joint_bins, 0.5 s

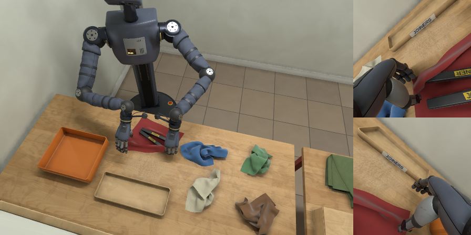R joints 54 20 -64 93 13 -92 75, 617 -89 75, 12 -4 -99, 94 -32 13, 90, tips 15 -6 125, 21 100 125, 4 99 125, -12 100 122, -28 99 105. L joints 64 35 -77 82 51 -52 32, 649 141 36, 0 0 -100, -94 35 0, 37, tips 15 -21 125, 21 -73 126, 4 -73 125, -13 -74 122, -28 -76 109. Torso joints 682. Base. Camera 1194 135 1219, -53 5 -85, 11 99 -1

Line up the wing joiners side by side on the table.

132 124 127 128 134 119 133 241 128 128 128 128 128 128 128 128 128 128 128 128 128 128 128 124 126 127 124 125 133 128 100 128 128 128 128 128 128 128 128 128 128 128 128 128 128 128 128 128 128 128
